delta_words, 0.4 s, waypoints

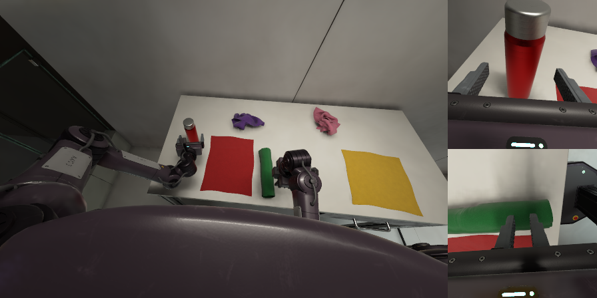R 235 658 218, 0 100 1, -9 1 -100, 22. L -166 653 446, -8 34 94, 100 0 8, 100. Base. Head 5 60. Camera 1640, 0 87 50, 100 0 0

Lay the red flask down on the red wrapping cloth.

R right 0 L left 4 down 13 away 36 tipaway 0 B500500500 E501500
